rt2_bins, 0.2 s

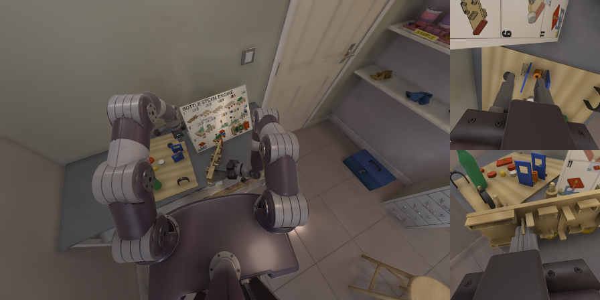R 360 -39 65, 40 81 -42, 89 -45 0, 4. L 552 139 155, 17 5 -98, -96 -22 -18, 37. Base. Camera 11 -14 836, 51 -10 -85, -19 -98 0

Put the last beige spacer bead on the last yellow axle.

0 128 128 128 128 128 128 255 138 164 129 121 115 165 156 128 128 128
